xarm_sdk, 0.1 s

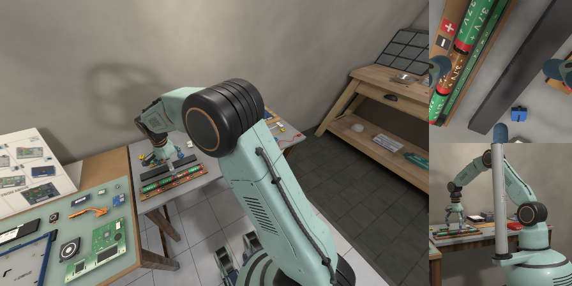R 488 213 64, 0 -5 -100, 100 6 0, 98, tips 0 -62 146, 47 28 147, -47 28 147. Camera 50 178 625, 62 -27 -73, -40 -92 0
arm.set_servo_cartesian([488.2, 212.7, 63.9, -179.9, 3.2, 93.4])
arm.set_gripper_position(587)
arm.move_thumb(0.0, -61.6, 146.3)
arm.move_index(47.4, 27.6, 146.6)
arm.move_middle(-47.4, 27.6, 146.6)

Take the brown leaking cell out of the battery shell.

arm.set_servo_cartesian([478.7, 206.0, 63.9, -180.2, 2.7, 93.4])
arm.set_gripper_position(479)
arm.move_thumb(0.0, -53.6, 146.3)
arm.move_index(38.4, 21.6, 146.6)
arm.move_middle(-38.4, 21.6, 146.5)
